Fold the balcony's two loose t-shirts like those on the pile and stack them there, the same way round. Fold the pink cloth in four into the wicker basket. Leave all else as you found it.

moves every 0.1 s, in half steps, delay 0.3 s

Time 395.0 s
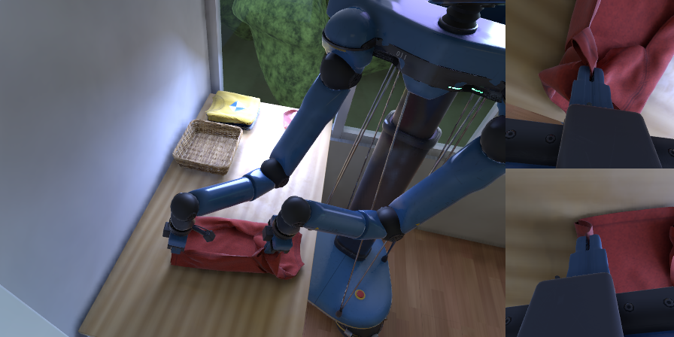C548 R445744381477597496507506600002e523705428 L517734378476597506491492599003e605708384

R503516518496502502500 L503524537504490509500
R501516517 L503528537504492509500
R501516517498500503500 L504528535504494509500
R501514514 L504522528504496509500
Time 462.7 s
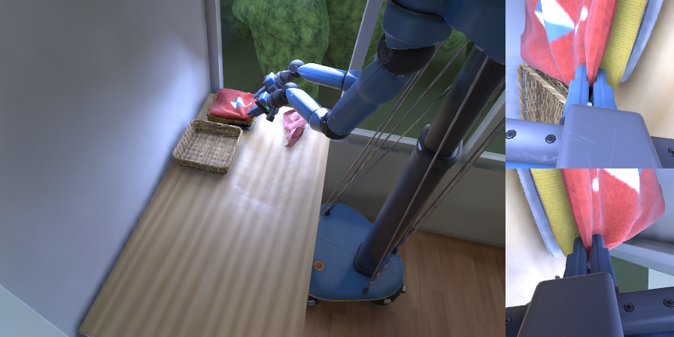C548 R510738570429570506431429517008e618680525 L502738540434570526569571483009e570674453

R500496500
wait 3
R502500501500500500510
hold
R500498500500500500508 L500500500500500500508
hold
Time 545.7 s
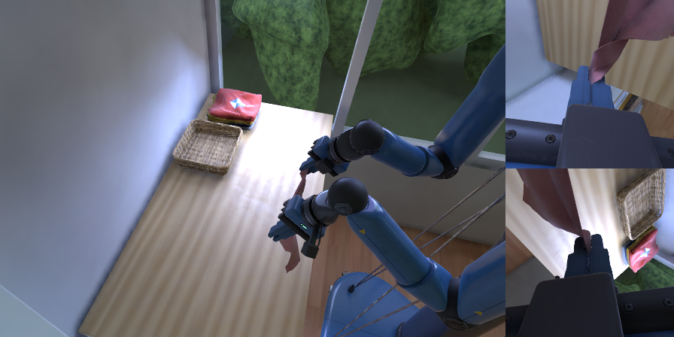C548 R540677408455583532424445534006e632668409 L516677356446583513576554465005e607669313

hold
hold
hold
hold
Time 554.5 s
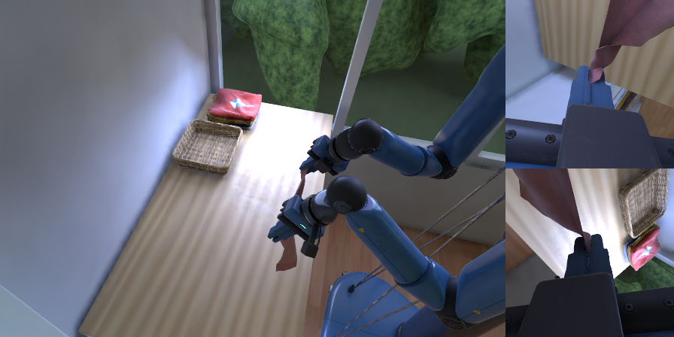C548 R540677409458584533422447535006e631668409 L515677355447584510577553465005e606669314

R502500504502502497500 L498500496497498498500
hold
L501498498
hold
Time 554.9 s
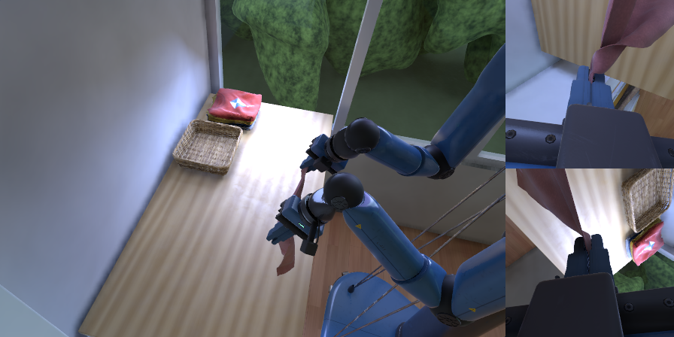C548 R540678411462585535421450536006e630668409 L515678354448585505579551465005e604669315

hold
hold
hold
hold
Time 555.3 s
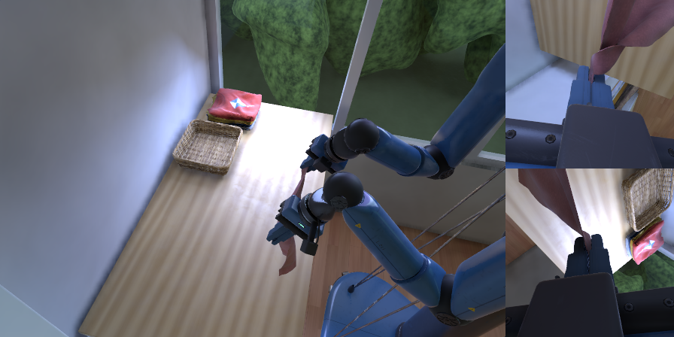C548 R540678411462585536421450536006e629668409 L515678353448585505579550465005e604669315

hold
hold
hold
hold
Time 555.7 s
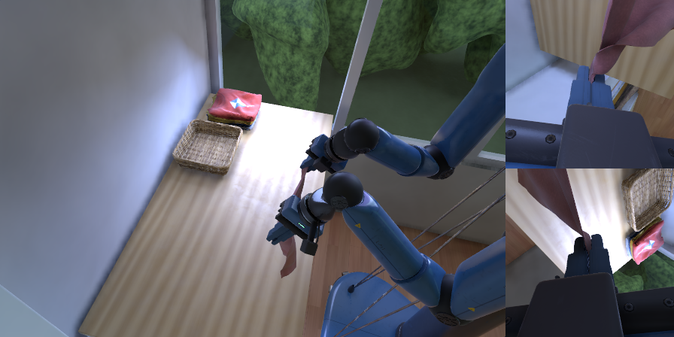C548 R540678411462585536421450536006e629668409 L515678353448585505579550465005e604669315

hold
hold
hold
hold
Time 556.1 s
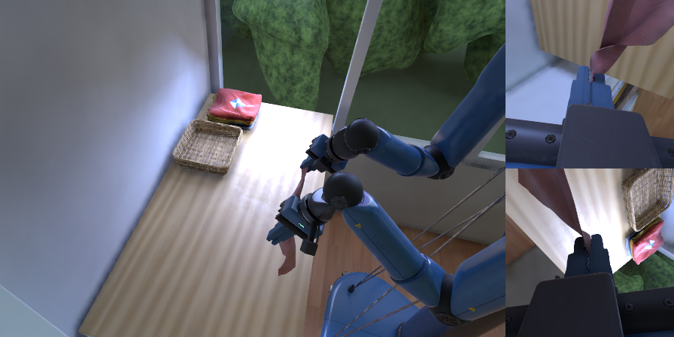C548 R540678411462585536421450536006e629668408 L515677353448585505579550465005e604669315

hold
hold
hold
hold
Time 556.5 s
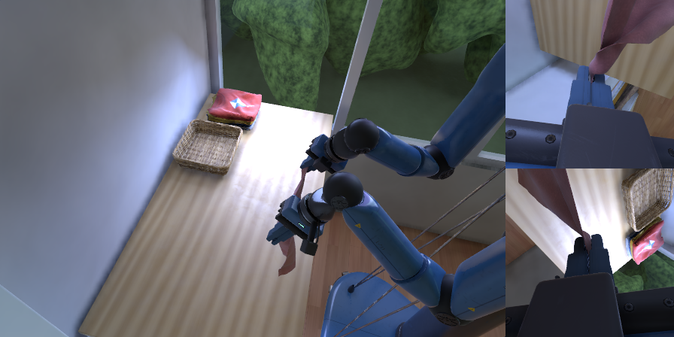C548 R540678411462585536421450536006e629668408 L515678353448585504579550465005e604669315

hold
hold
hold
hold
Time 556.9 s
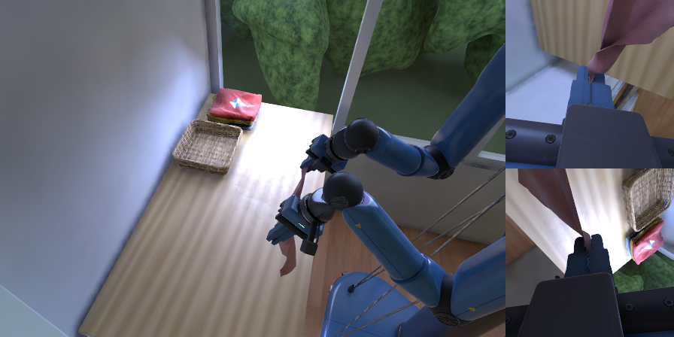C548 R540678411462585536421450536006e629668408 L515678353448585505579550465005e604669315

hold
hold
hold
hold
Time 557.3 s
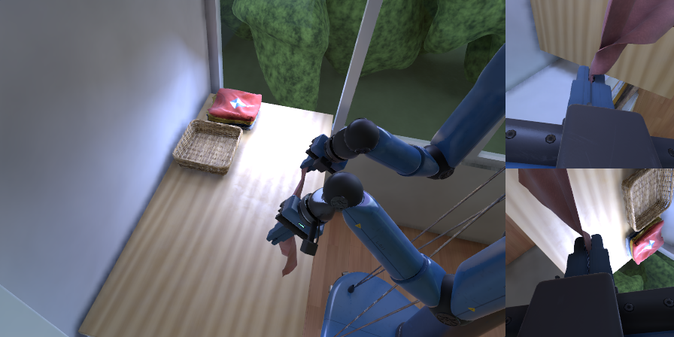C548 R540678411462585536421450536006e629668408 L515678353448585505579550465005e604669315

hold
hold
L500500500
hold
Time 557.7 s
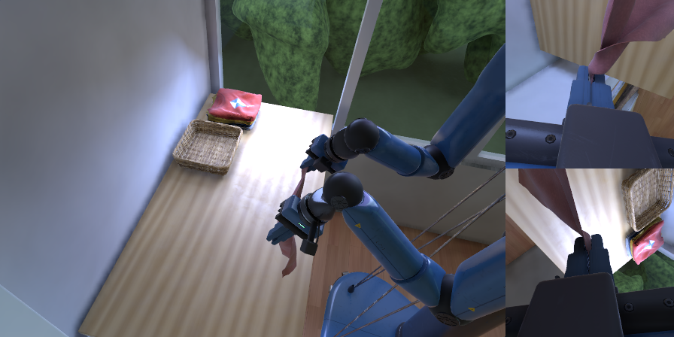C548 R540678411462585536421450536006e629668408 L515677353448585505579550465005e604669315

hold
hold
hold
hold
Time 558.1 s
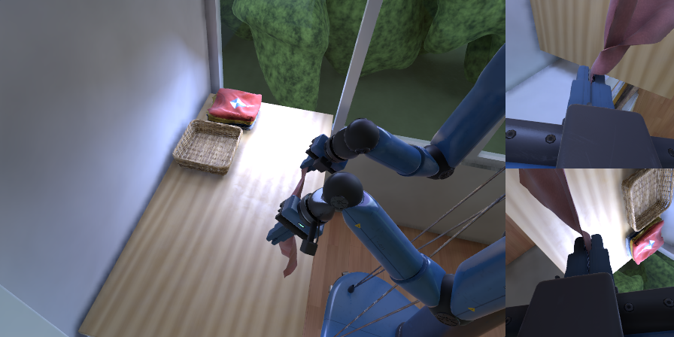C548 R540678411462585536421450536006e629668408 L514678353448585505579550465005e604669315

hold
hold
hold
hold
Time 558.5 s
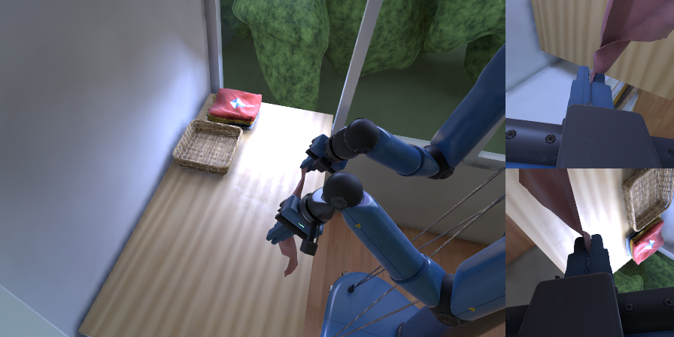C548 R540678411462585536421450536006e629668409 L515678353448585505579550465005e604669315

hold
hold
hold
hold
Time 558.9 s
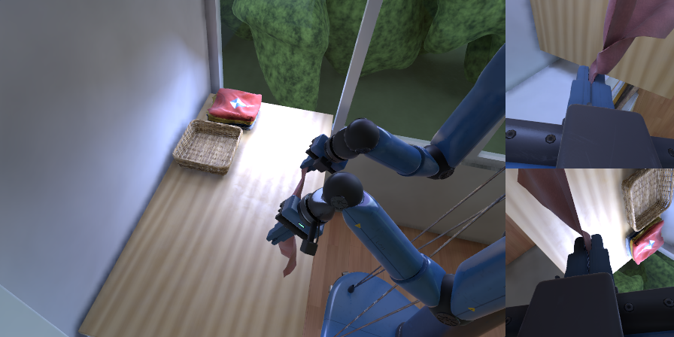C548 R540678411462585536421450536006e629668408 L515678353448585505579550465005e604669315

hold
L499500497497498501500
R501498503 L499500497494498501500
L499498497492498502500
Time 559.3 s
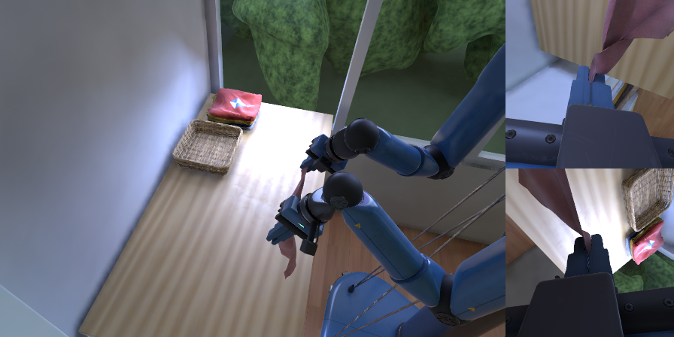C548 R540678411462585536421450536006e629668408 L515678353448585505579550465005e604669315

R501500503497498501500 L498500496490496505500
L499500494490494505500
L499500494489494503500
R503498502 L499498494490494505500
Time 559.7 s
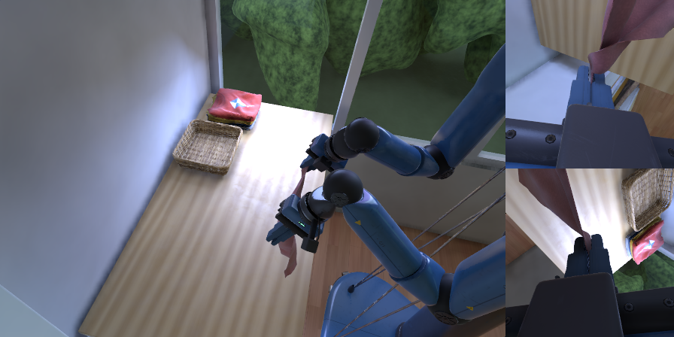C548 R540677411462586535421450535006e629668409 L514677353446584498579550465005e603669315

R502500504499500502500 L499500494490494505500
L499500494490494505500
R501500503 L497500493490494505500
R502498504498498499500 L497500493491494504500
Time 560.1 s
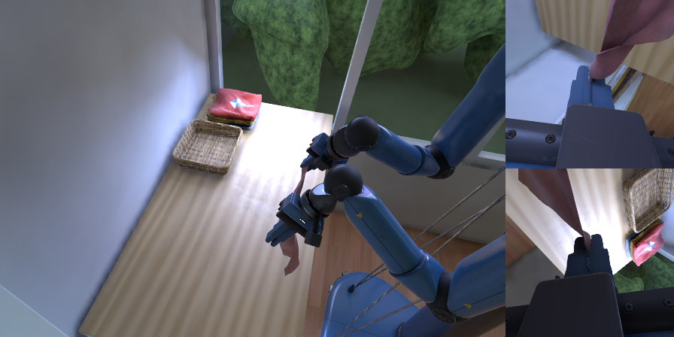C548 R541677412461586534421450536006e630668409 L514678352443582489579550464005e603668316

R502498504497498501500 L498500496491494504500
L498500496491494504500
L499500494493496503500
hold
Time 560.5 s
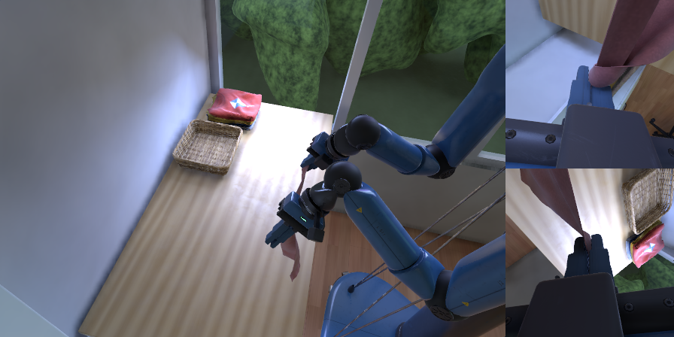C548 R541677412461586533421450535006e631668409 L513678351441579481579550464005e603668317

L498500496498498499500
hold
L499500497
hold
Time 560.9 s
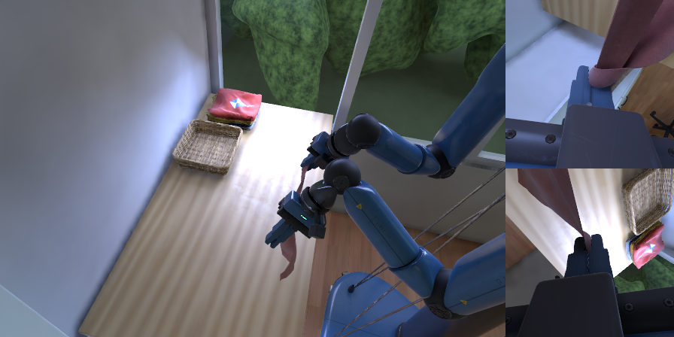C548 R541677412460586533421450535006e631668409 L513678351441577477579550464005e602668318

hold
hold
hold
hold
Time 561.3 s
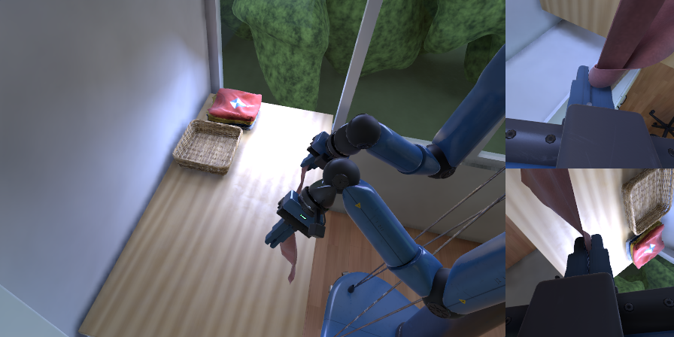C548 R541677412460586533421450535006e631668409 L513678351441577477579549464005e602668318

hold
hold
hold
hold
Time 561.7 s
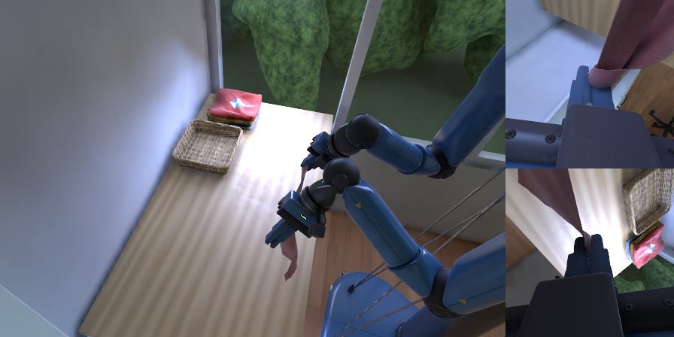C548 R541677412460586533421450535006e631668409 L513678351441577477579549464005e602668318

hold
hold
hold
hold
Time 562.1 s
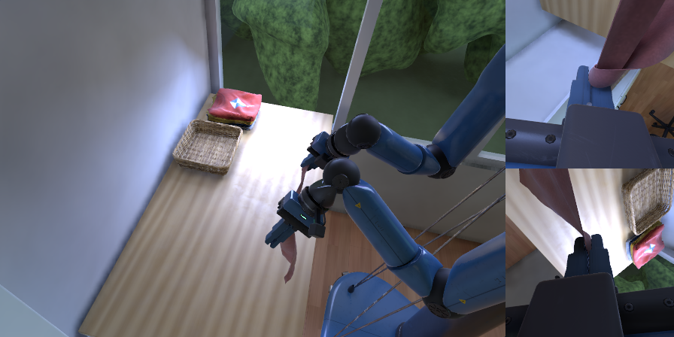C548 R541677412460586533421450535006e631668409 L513678351441577477579549464005e602668318

hold
hold
hold
hold
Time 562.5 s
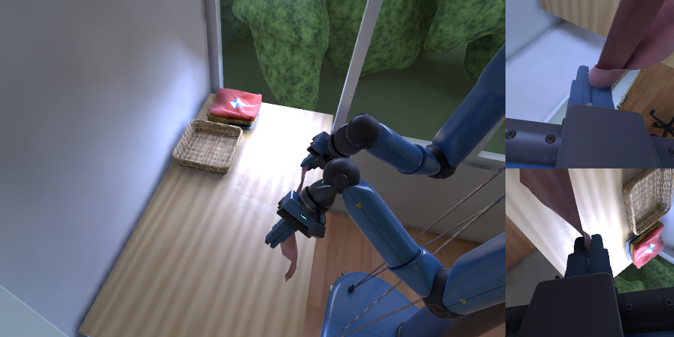C548 R541677412460586533421450535006e631668409 L513678351441577477579549464005e602668318

hold
hold
hold
hold
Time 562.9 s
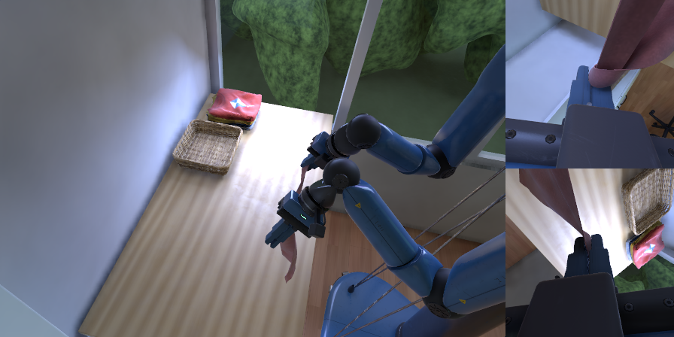C548 R541677412460586533421450535006e631668409 L513678351441577477579549464005e602668318

hold
hold
hold
hold
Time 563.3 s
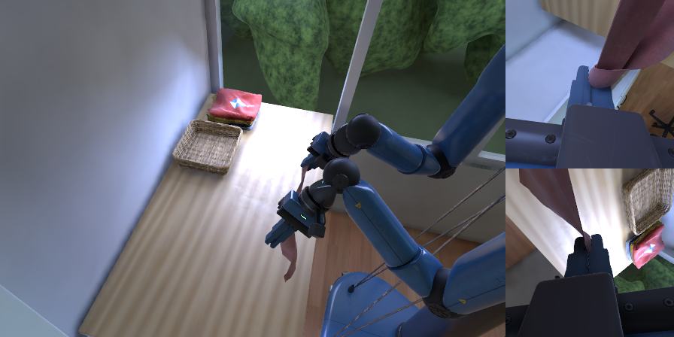C548 R541677412460586533421450535006e631668409 L513678351441577477579549464005e602668318

hold
hold
hold
hold
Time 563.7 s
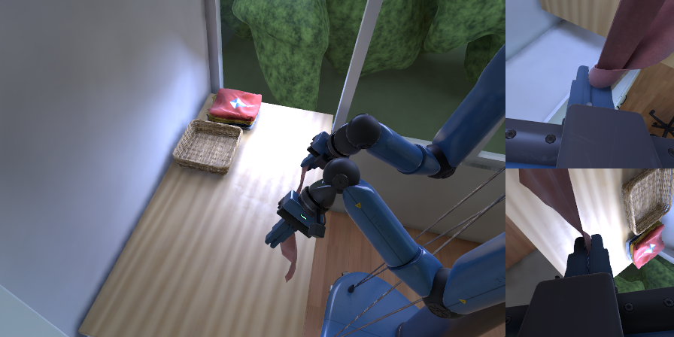C548 R541677412460586533421450535006e631668409 L513678351441577477579549464005e602668318

hold
hold
hold
hold
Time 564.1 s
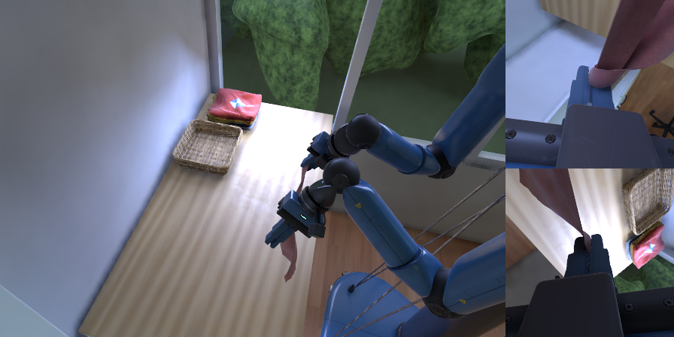C548 R541677412460586533421450535006e631668409 L513678351441577477579549464005e602668318

hold
hold
hold
hold
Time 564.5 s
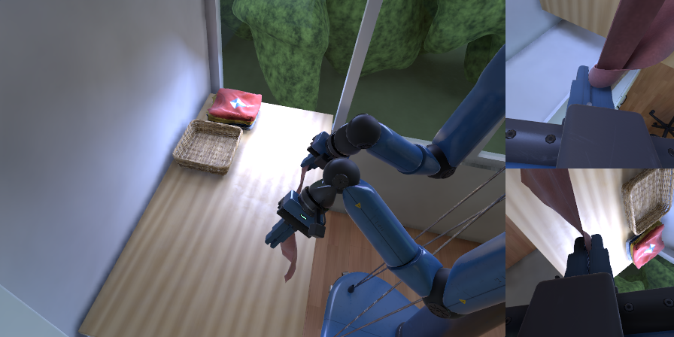C548 R541677412460586533421450535006e631668409 L513678351441577477579549464005e602668318

hold
hold
hold
hold
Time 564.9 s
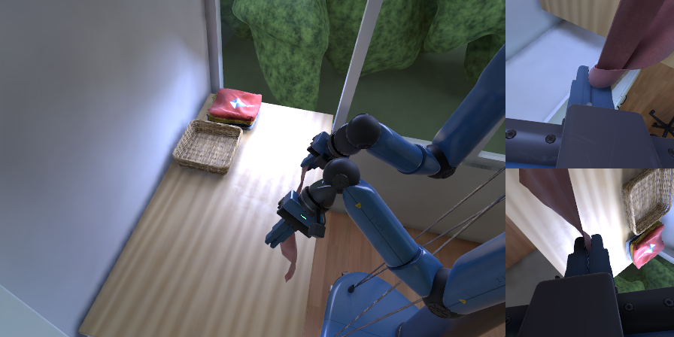C548 R541677412460586533421450535006e631668409 L513678351441577477579549464005e602668318

hold
R504500500 L503500495502500501500
R510500499502500501500 L507500493
R514500497501500503500 L512500491503500502500
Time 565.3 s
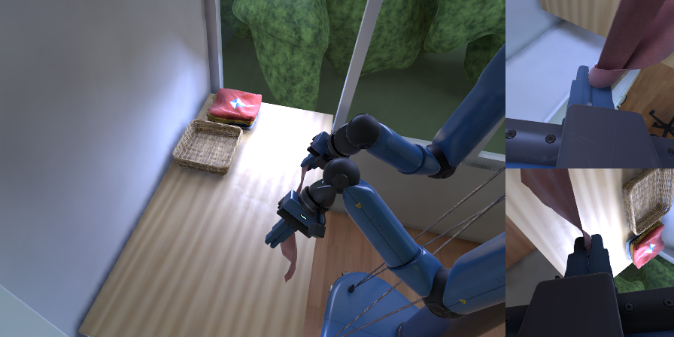C548 R541677412460586533421450535006e631668409 L513678351441577477579549464005e602668318

R518498494502502504500 L517500492503502502500
R520500494502502504500 L520500491503502502500
R520500494 L518498490505500503500
R519500493501500503500 L518500490505500503500
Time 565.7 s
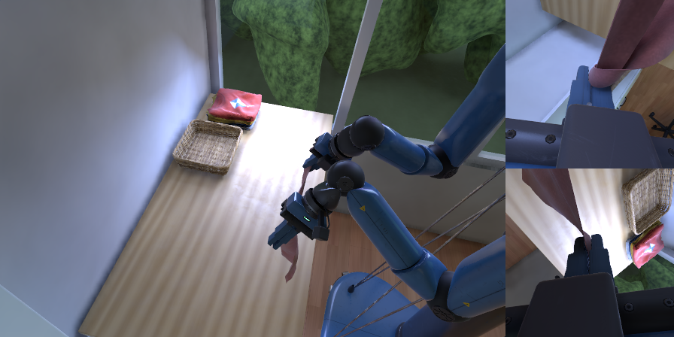C548 R543677411459585533422448535006e634668410 L516678350440577479578551464005e605669315

R518502494502500504500 L517500492503502502500
R515500495 L514502492
R511498497 L510500495502500501500
R506500499
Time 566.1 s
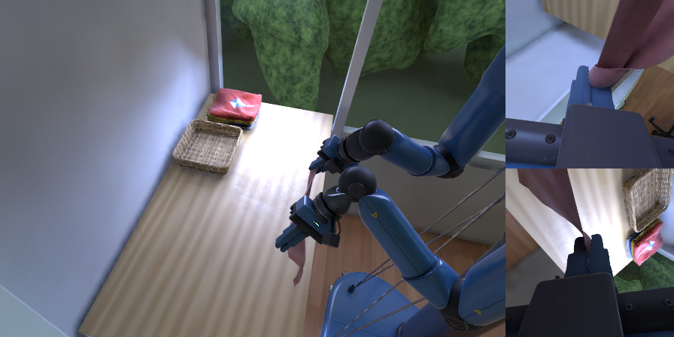C548 R547678409457584534423447535006e637669410 L519677348438576482577554465005e609669312

L501500498
hold
R502500501
R502500501502500501500
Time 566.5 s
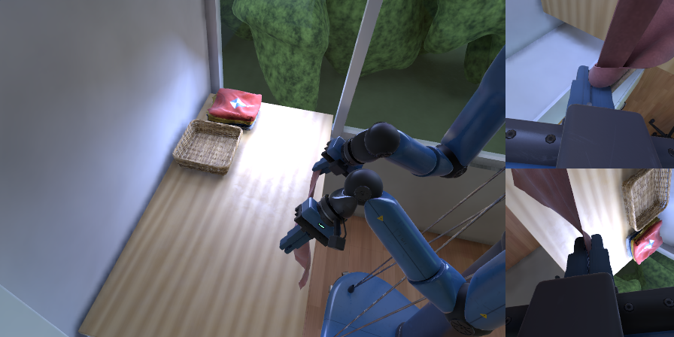C548 R548677408457583535423446535006e639669411 L521677347438576483576555466005e611669310

R502502501 L499502497
R502512501e500512500 L499512497e501512498
R502528501e500530500 L501528498e501530498
R501542503e502542501 L498542499e501540498
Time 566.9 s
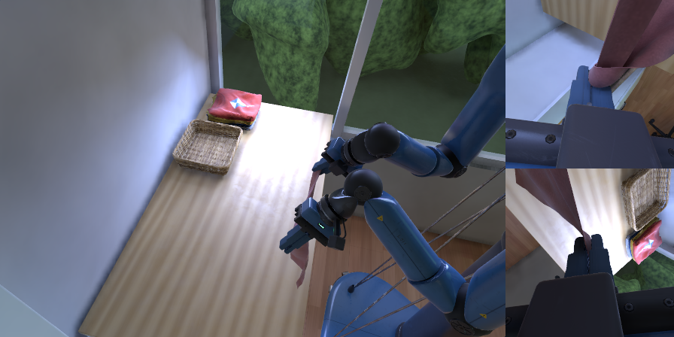C548 R548678408456583535424445534006e639669411 L521678347438576483576554466005e611669310

R499550502e503542502 L498550499e504542498
R499550502e503542502 L498548499e505540496
R502542501e502540501 L499542497e504540498
R502538501e500540500 L501540498e501540498
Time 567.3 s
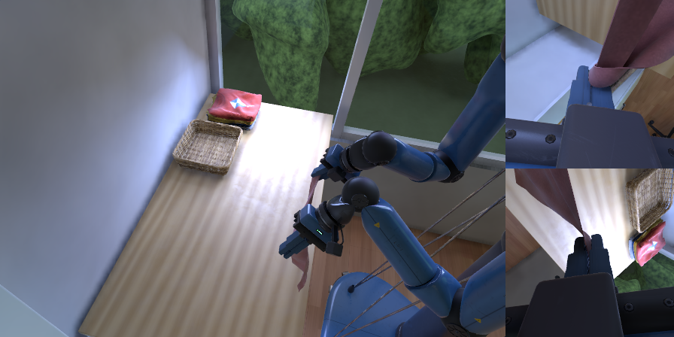C548 R549685408456583535424445534006e640674411 L521685347438576483576555466005e611674310

R502532501e497540498 L501532498e499540502
R502516501e492530498 L499518497e495532504
L498504499
hold
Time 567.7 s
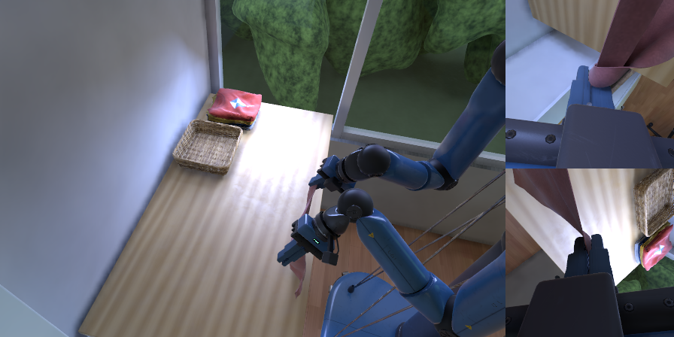C548 R549695408456583535424445534006e640683411 L521695347438576483576555466005e612683310

R501500503
hold
hold
R498508503499500497500 L496508500501500498500
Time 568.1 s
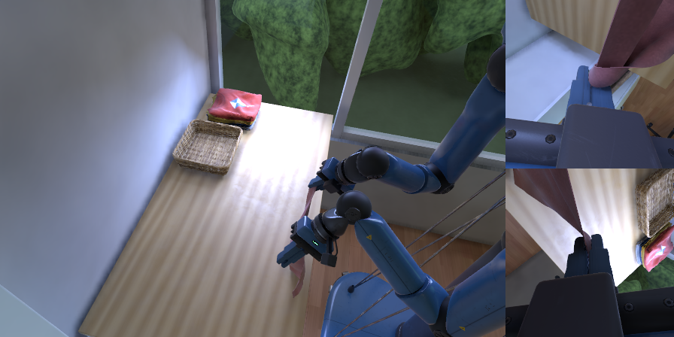C548 R548696408456583535424445534006e639687411 L521696347438576483576554466005e611687310

R492518505498500496500 L492518502500500496500
R487526506498500496500 L485526505499500494500
R481530507499500494500 L480530509499502494500
R478530512497500493500 L478530510499502494500
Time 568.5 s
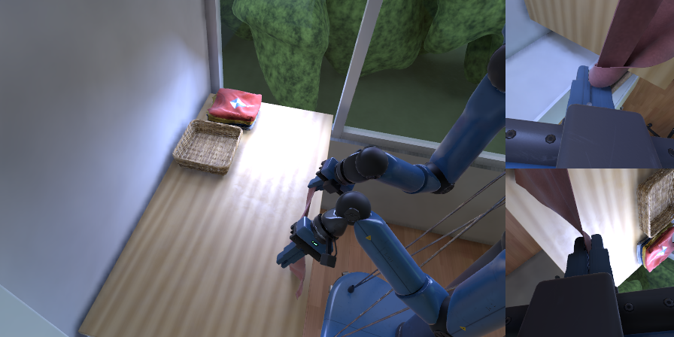C548 R548697409457584535423446534006e639687411 L521697348438577483577554466005e611687310

R476528513497500493500 L473528509499500494500
R473526514499500494500 L469524512499500494500
R470524514499500494500 L471524513499500494500
R470524514498500496500 L471524513499500494500
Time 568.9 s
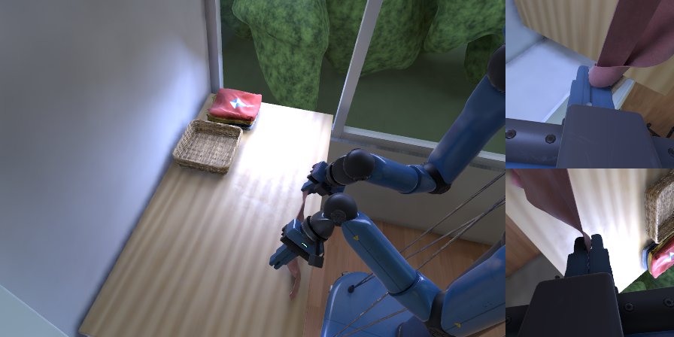C548 R543704411461586533421451536006e636687411 L516704350442579482579550464005e607687314

R470524514498500496500 L469524512498500496500
R473524514498500496500 L469524512498500496500
R473524514498500496500 L469524512498500496500
R473524514498502496500 L472524511498500496500
